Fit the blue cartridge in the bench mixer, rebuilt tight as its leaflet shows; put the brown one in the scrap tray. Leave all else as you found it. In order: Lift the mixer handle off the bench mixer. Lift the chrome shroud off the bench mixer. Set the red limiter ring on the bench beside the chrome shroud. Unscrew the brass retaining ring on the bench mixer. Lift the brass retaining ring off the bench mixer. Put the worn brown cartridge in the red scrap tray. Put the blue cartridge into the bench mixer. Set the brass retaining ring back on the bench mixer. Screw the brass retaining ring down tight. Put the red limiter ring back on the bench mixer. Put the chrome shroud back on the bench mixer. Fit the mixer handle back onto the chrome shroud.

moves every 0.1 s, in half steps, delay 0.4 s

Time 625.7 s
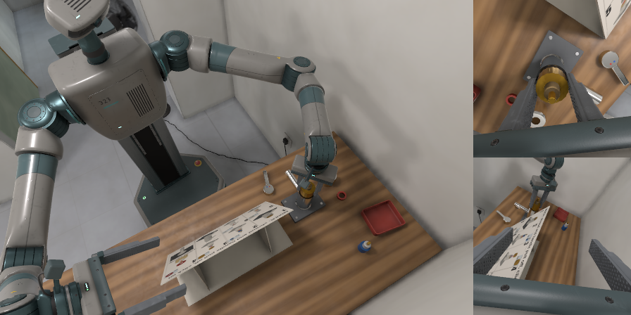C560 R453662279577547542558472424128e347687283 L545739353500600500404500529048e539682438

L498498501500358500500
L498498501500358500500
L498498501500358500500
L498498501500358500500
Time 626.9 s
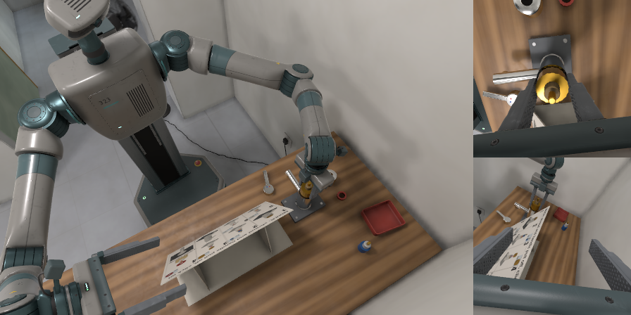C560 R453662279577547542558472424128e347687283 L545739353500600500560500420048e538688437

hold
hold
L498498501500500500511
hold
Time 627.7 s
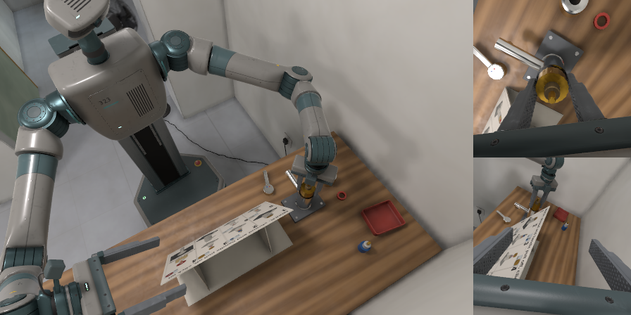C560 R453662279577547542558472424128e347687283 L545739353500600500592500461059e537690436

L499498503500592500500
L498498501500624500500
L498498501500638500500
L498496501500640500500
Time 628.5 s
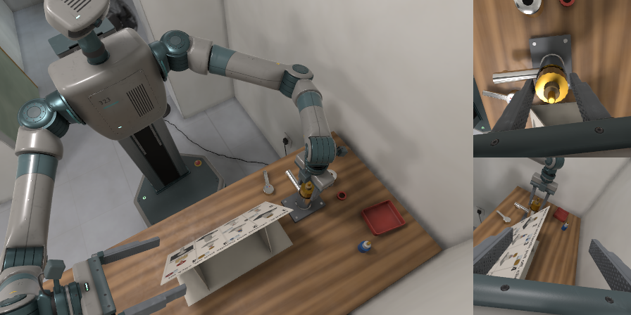C560 R453662279577547542558472424128e347687283 L545738353500600500543500410059e538688436

L498498501500642500500
L498498501499642498500
L498496501498642501500
L496496502498640501500
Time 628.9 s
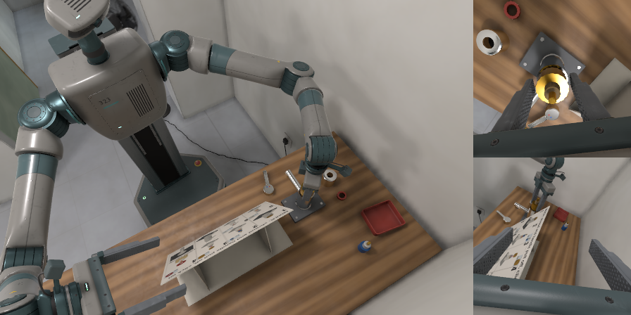C560 R453662279577547542558472424128e347687283 L545739353500600500462500408059e538686437

L498498501500640500500
L498498501500642500500
L498498501500642500500
L499498503500642500500
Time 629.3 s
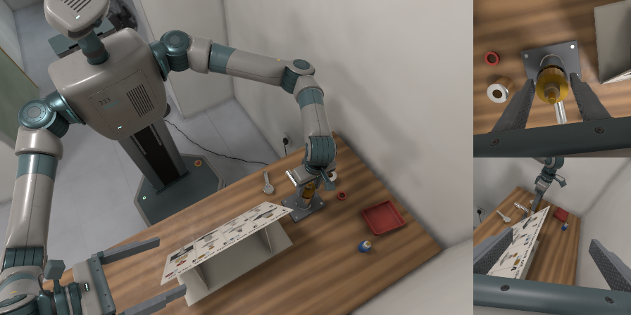C560 R453662279577547542558472424128e347687283 L545738353500600500406500467059e539684438

L499498503500642500500
L499496503500642500500
L496498502500642500500
L496498502500640500500
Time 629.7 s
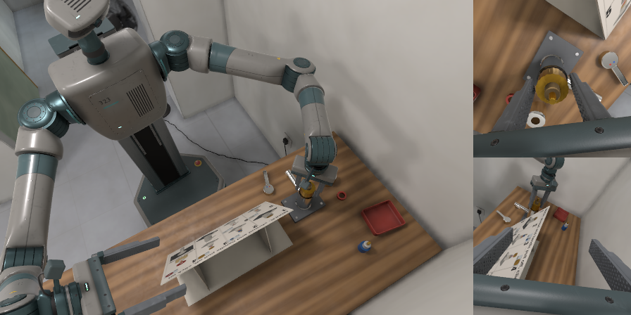C560 R453662279577547542558472424128e347687283 L545739353500600500412500548059e539682438

L498498501500640500500
L498496501500642500500
L499498503500642500500
L499498503500642500500
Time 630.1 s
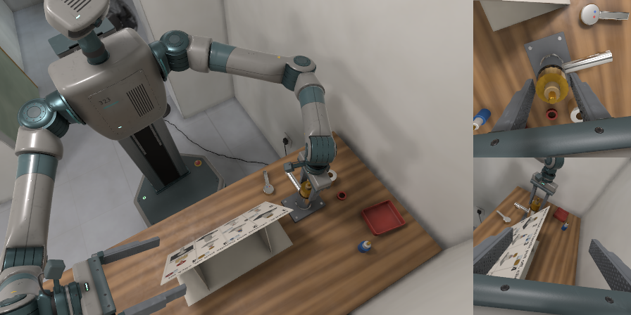C560 R453662279577547542558472424128e347687283 L545739353500600500477500597059e539681438

L499498503500634500500
L498498501500596500500
hold
hold
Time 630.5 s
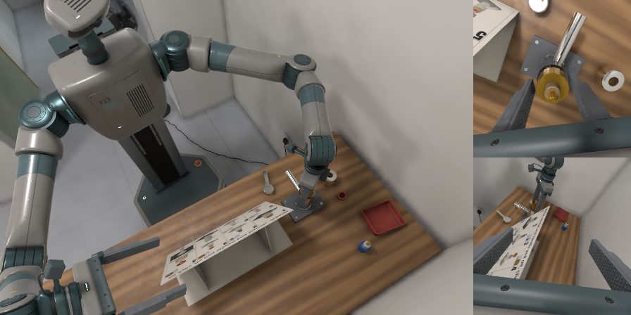C560 R453662279577547542558472424128e347687283 L545738353500600500556500583059e539679438

hold
hold
L498498501500500500460
L498498501500500500460
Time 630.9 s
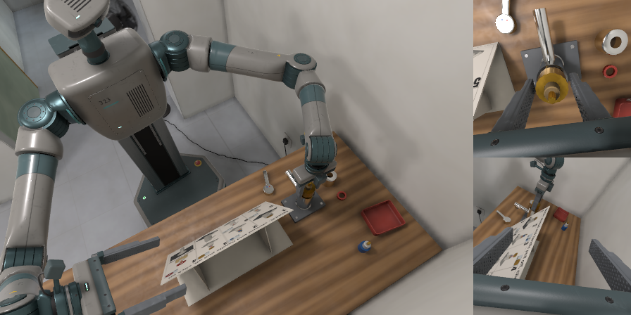C560 R453662279577547542558472424128e347687283 L545739353500600500590500543059e540678438

L498498501500500500460
L498498501500500500490
L498498501500474500490
L498498501500430500490
L498496501500390500500e498500492
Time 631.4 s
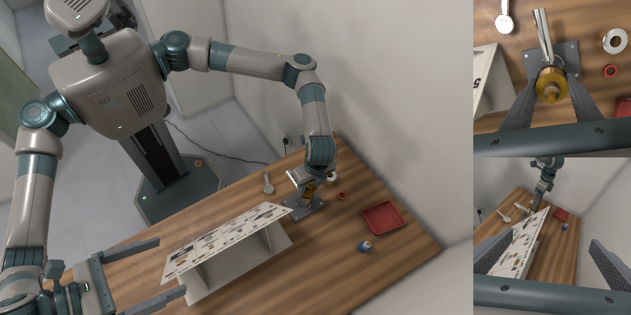C560 R453662279577547542558472424128e347687283 L545739353500600500590500543048e540678438

L498496501500368500500
L498496501500360500500
L498496501500358500500
L498496501500358500500
L498496501500358500500
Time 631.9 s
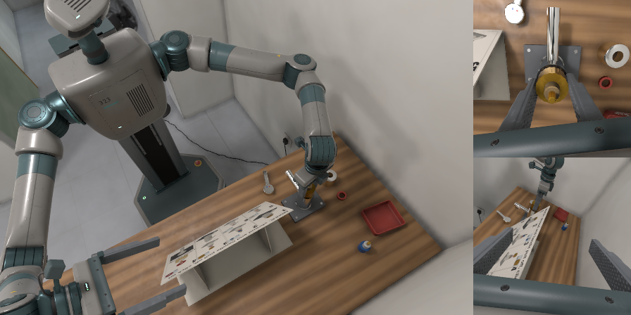C560 R453662279577547542558472424128e347687283 L545739353500600500572500569048e539679438

L498496501500358500500
L498496501500358500500
L498496501500358500500
L498496501500358500500
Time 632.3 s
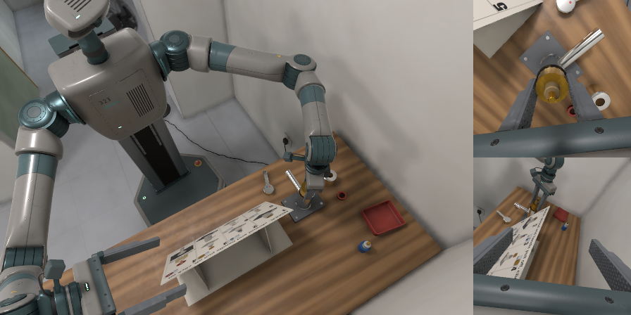C560 R453662279577547542558472424128e347687283 L545739353500600500498500600048e539679438

L498496501500358500500
L498496501500358500500
L498496501500358500500
L498496501500358500500
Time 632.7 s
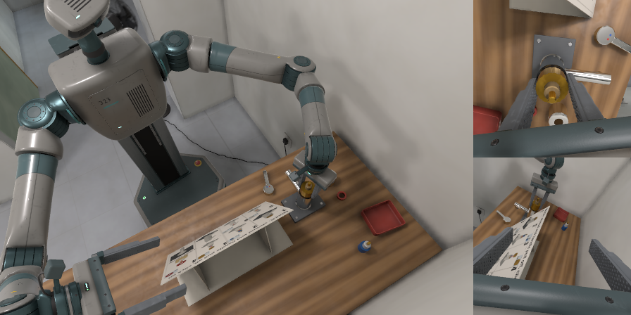C560 R453662279577547542558472424128e347687283 L545738353500600500424500565048e539681438

L498496501500358500500
L498496501500358500500
L498496501500358500500
L498496501500358500500e497504490
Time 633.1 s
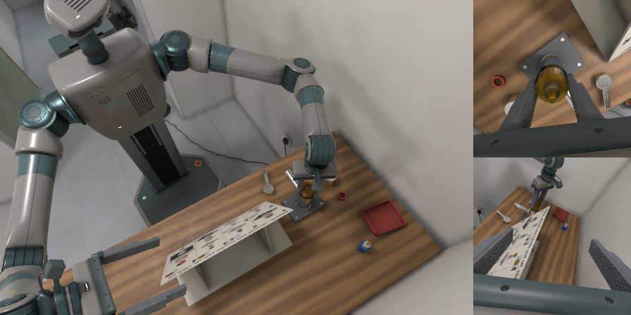C560 R453662279577547542558472424128e347687283 L545738353500600500401500487048e539683438

L498496501500358500500
L498496501500358500500
L498496501500358500500
L498496501500358500500
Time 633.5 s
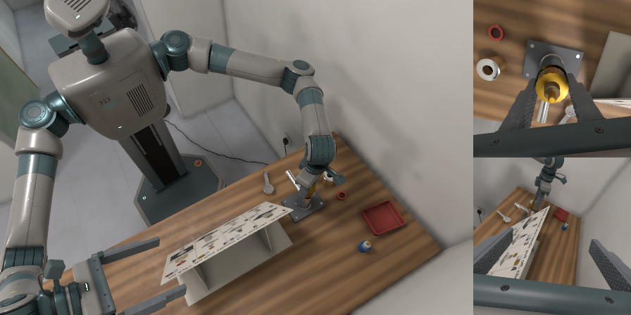C560 R453662279577547542558472424128e347687283 L545738353500600500443500418048e538685438

L498496501500358500500
L498496501500358500500
L498496501500384500500
L498496501500428500500
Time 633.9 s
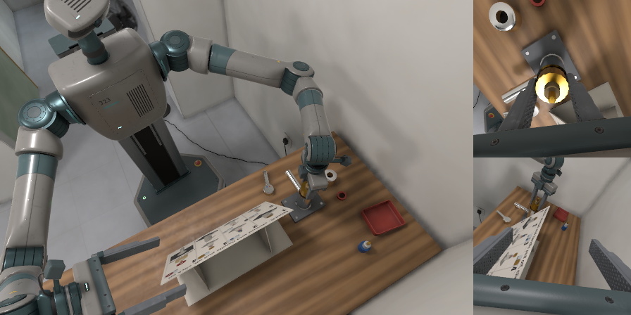C560 R453662279577547542558472424128e347687283 L545738353500600500523500403048e538686437

hold
hold
hold
hold
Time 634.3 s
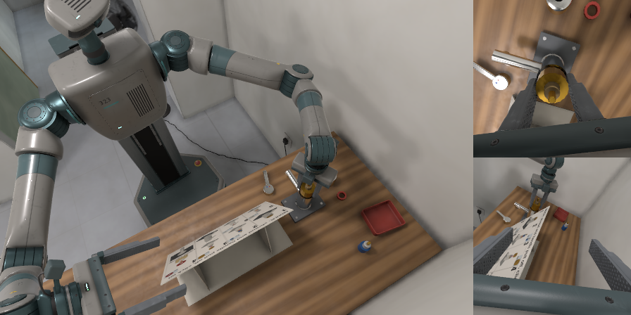C560 R453662279577547542558472424128e347687283 L545738353500600500586500450048e538688436

L498498501500500500511
hold
hold
hold
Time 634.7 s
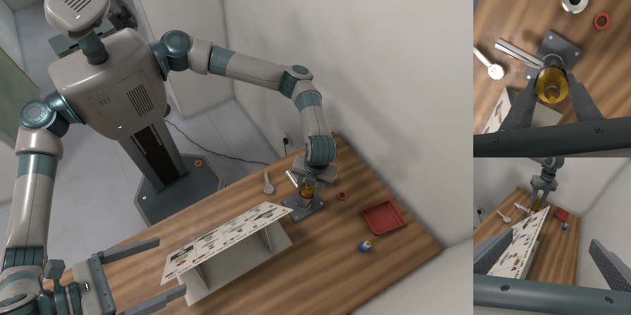C560 R453662279577547542558472424128e347687283 L545738353500600500592500461048e537689436

L497498504500524500500
L499498503500566500500
L499496503500604500500
L498498501500626500500
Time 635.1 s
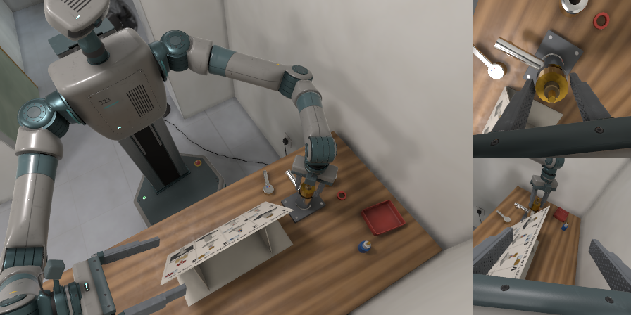C560 R453662279577547542558472424128e347687283 L545738353500600500592500461059e537689436

L498498501500632500500
L498498501500634500500
L499496503498634501500
L499496503498636501500
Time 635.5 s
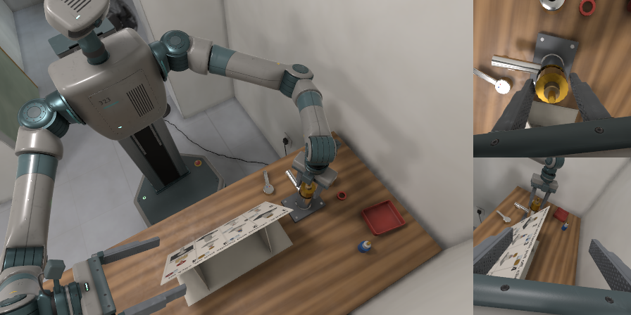C560 R453662279577547542558472424128e347687283 L545738353500600500570500429059e538688436

L497498504500636500500
L498498501500636500500
L498498501500634500500
L498498501498634501500
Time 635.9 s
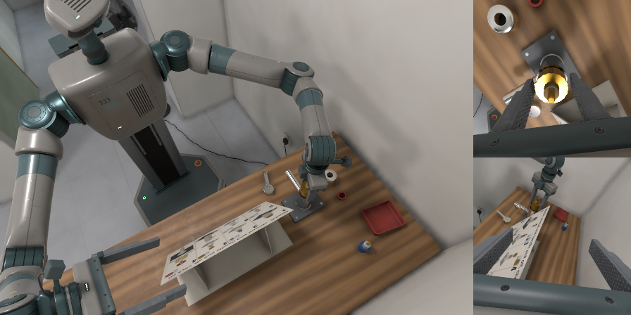C560 R453662279577547542558472424128e347687283 L545738353500600500499500400059e538686437

L498498501498634501500
L496498502500634500500
L498498501500634500500
L498496501500634500500
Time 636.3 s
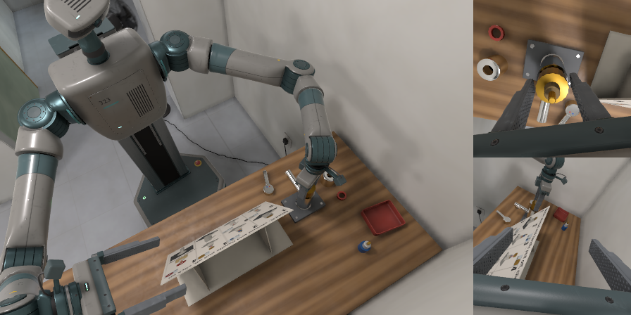C560 R453662279577547542558472424128e347687283 L545738353500600500428500431059e539684437

L498498501500634500500
L499496503500634500500
L499498503500636500500
L499498503500636500500
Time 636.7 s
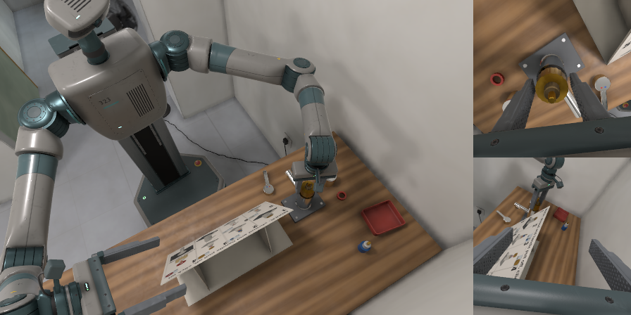C560 R453662279577547542558472424128e347687283 L545738353500600500400500503059e539682438

L498498501498612501500
L498498501498568501500
hold
hold
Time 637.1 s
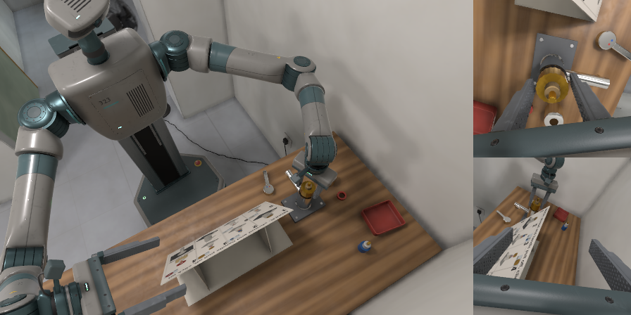C560 R453662279577547542558472424128e347687283 L545738353500600500433500574059e539681438

hold
hold
L498498501500500500460
L498496501500500500460
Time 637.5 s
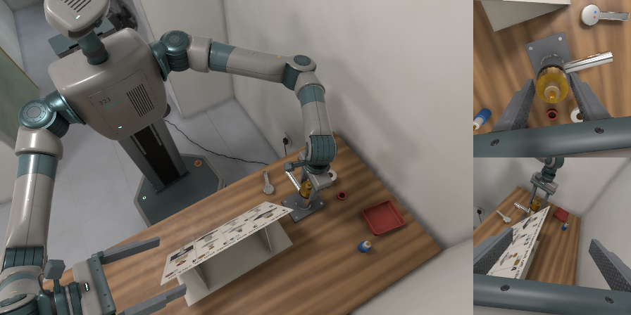C560 R453662279577547542558472424128e347687283 L545738353500600500467500594059e539680438

L498496501500500500460
L498496501500500500490
L498496501500476500490
L498496501500434500490
L498496501500394500500
L498496501500374500500
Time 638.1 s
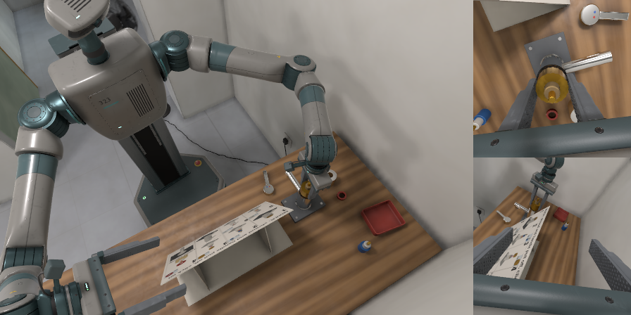C560 R453662279577547542558472424128e347687283 L545738353500600500467500594048e539680438

L498496501500368500500
L498496501500366500500
L498496501500366500500
L498496501500364500500
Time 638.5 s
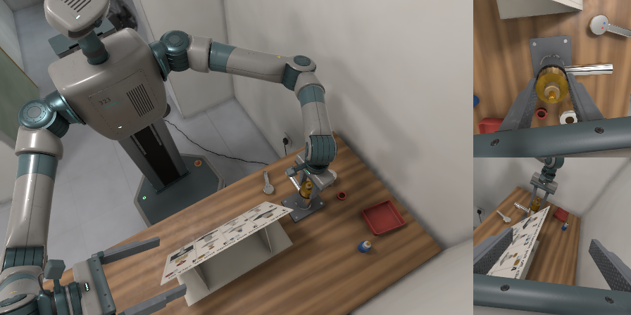C560 R453662279577547542558472424128e347687283 L545738353500600500440500580048e539681438

L498494501500364500500e497504490
L498494501500364500500
L498494501500366500500
L498494501500366500500
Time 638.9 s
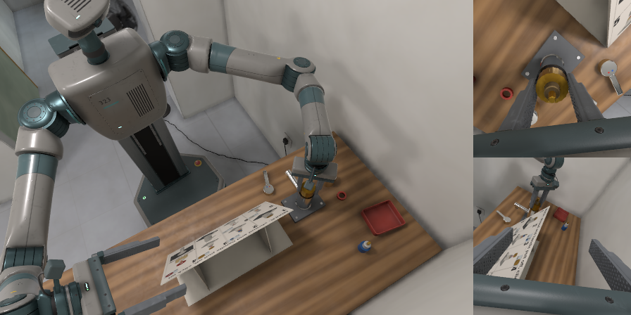C560 R453662279577547542558472424128e347687283 L545738353500600500401500514048e539682438

L498494501500366500500
L498494501500366500500
L498494501500366500500
L498494501500366500500
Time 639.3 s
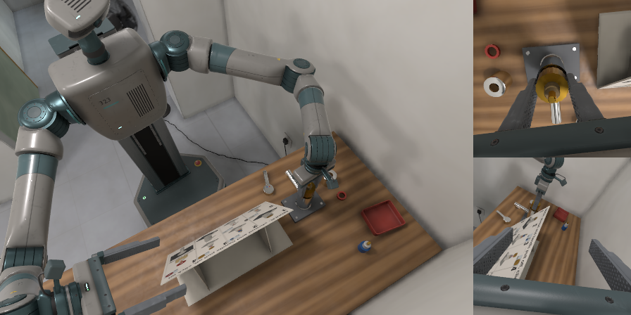C560 R453662279577547542558472424128e347687283 L545738353500600500421500439048e539683438

L498494501500364500500
L498492501498364501500
L498492501498364501500
L498494501500366500500
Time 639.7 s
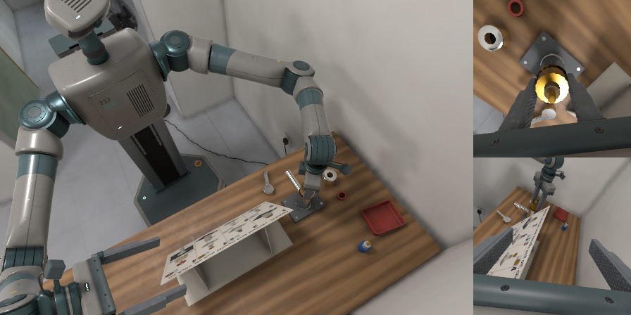C560 R453662279577547542558472424128e347687283 L545738353500600500488500401048e538685437

L496494502500390500500
L496484502500432500500
L497470504
L499456503e504470489
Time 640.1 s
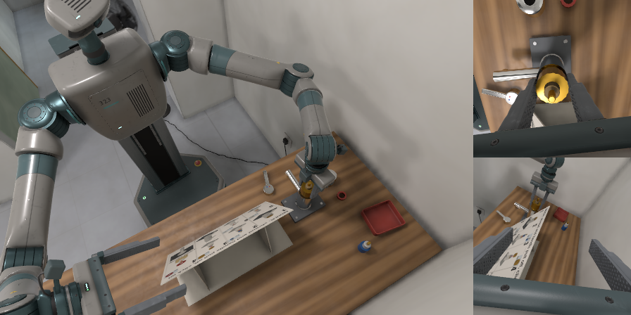C560 R453662279577547542558472424128e347687283 L545737353500600499563500422048e538687437

L499440503e507448488
L498424501e510424493
L498418501e509418496
L498428501e506422495
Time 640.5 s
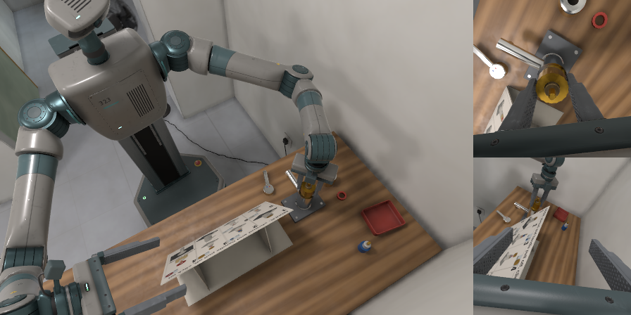C560 R453662279577547542558472424128e347687283 L545736353500600499592500461048e538688436

L496450502501500502500e502448495
L497472504e500470496
Le498492492
hold
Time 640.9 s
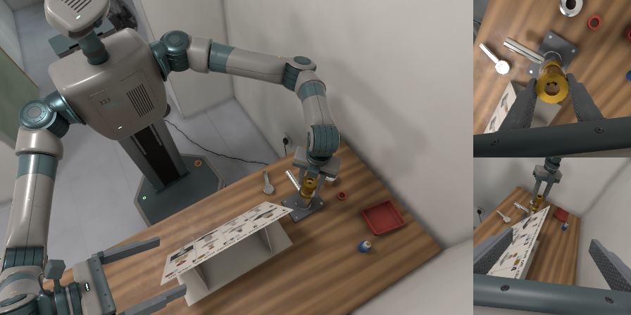C560 R453662279577547542558472424128e347687283 L545724353500600500592499461048e539677436

hold
hold
L501478511499516498500e503474505
L504462527499534498500e504464518
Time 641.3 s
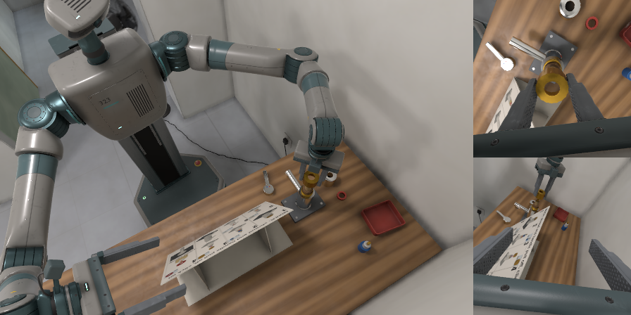C560 R453662279577547542558472424128e347687283 L545718353500600500592500461048e540670436

L511462564499552498500e511466555
L516478599500564500500
L520496626501574502500
L523512631501580502500
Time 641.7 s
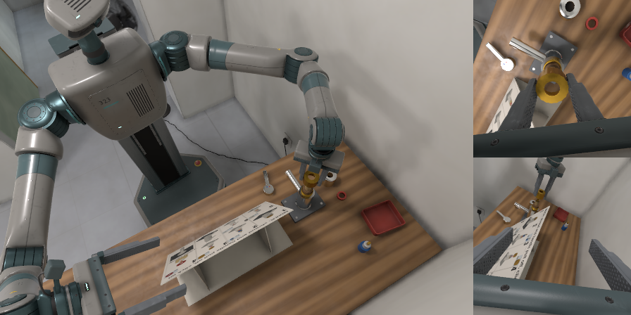C560 R453662279577547542558472424128e347687283 L545718354500600500592500460048e540670437

L521540618501588502500
L516572599500594500500
L510600566502594499500
L505620538502588499500
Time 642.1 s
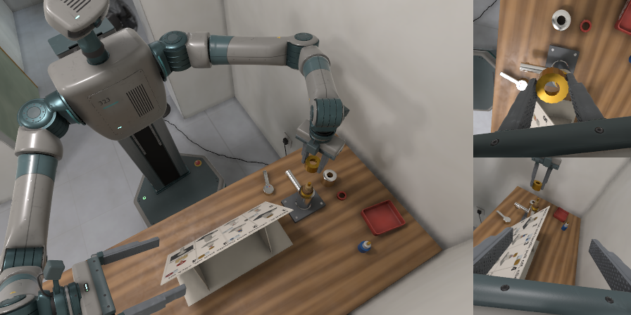C560 R453662279577547542558472424128e347687283 L548714367501600500572499431048e542666451

L500630513500582500500
L500634504500576500500
L498634501500574500500
L496630502499574498500
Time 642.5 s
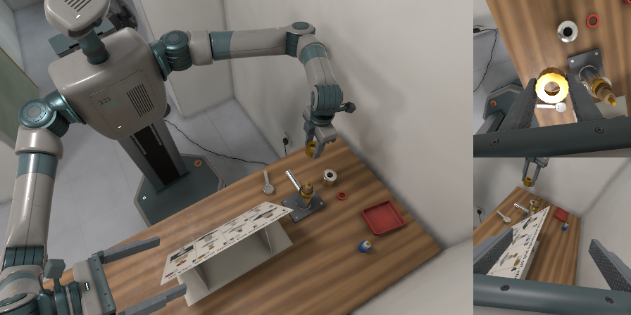C560 R453662279577547542558472424128e347687283 L551724385500600499527499404048e542670469

L496618502499566498500
L496602502497554499500
L498576501498536501500
L498554501500520500500
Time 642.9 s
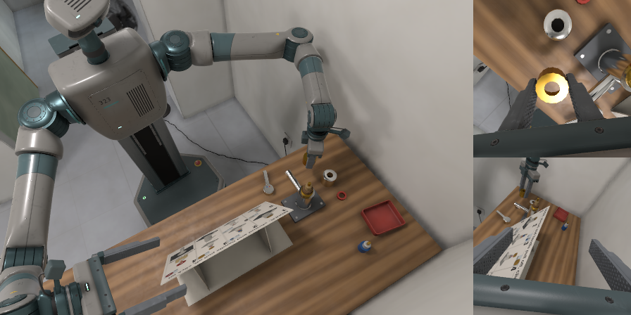C560 R454662279577547542558472424128e347687283 L551747387500600500480500402048e541679471

L497528499
L498512501499502498523
hold
hold
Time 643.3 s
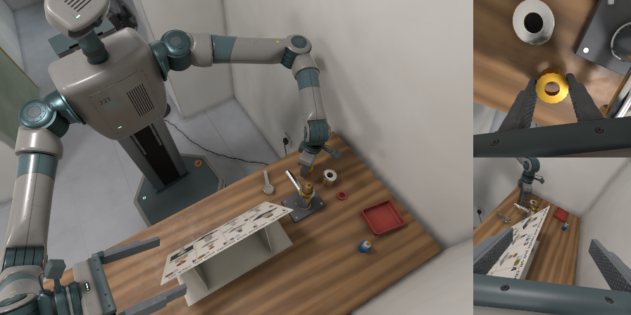C560 R454662279577547542558472424128e347687283 L551766387500600500448500414048e540686470

L498498501
hold
hold
L498476501
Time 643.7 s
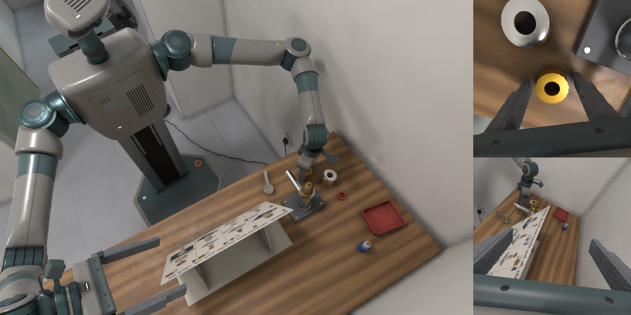C560 R453662279577547542558472424128e347687283 L551770387500600500445500416071e540687470

L498450501499502498500
L500416500495504494500
L499392498490506489500
L501378497488506484500
L505370496485508478473
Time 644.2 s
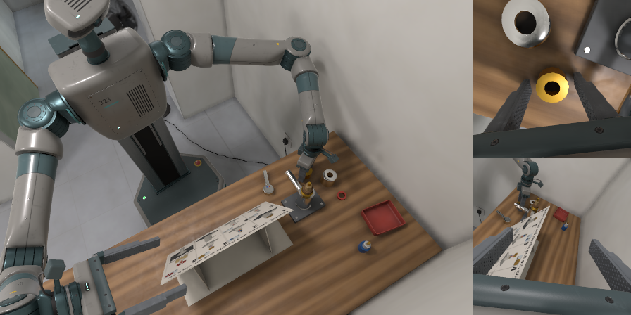C560 R454662279577547542558472424128e347687283 L551769387500600500445500416071e540687470

L505368491484508476500e501454526
L500368482482510476500e501454521
L497374461478510473500
L490386438477512471500
